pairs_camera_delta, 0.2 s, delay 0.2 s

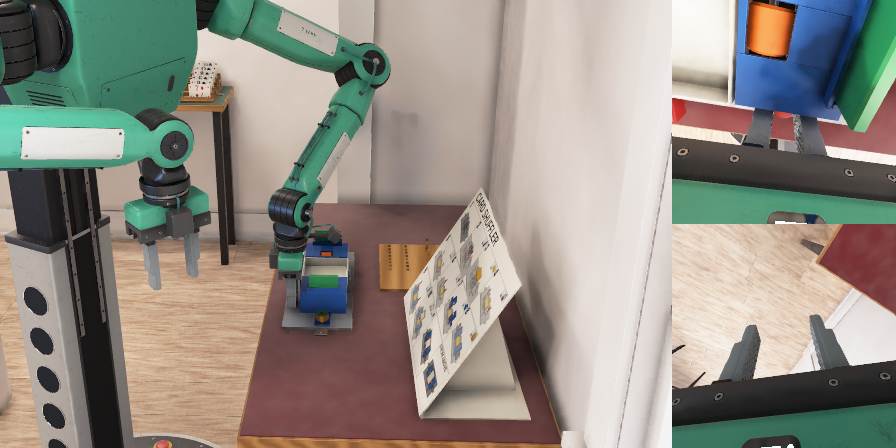R -236 73 1230, 0 91 41, 79 -26 56, 50. L -93 158 1797, 0 91 41, -3 41 -91, 20. Base. Camera 902, 0 -91 -41

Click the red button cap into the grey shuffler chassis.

R: position x=+0 y=+1 z=+0 | L: position x=+0 y=-2 z=-2 rotation rx=-0.1 ry=+0.4 rz=+0.3 grip=+15 | base forward=+0 left=+0 turn_left=+0.0
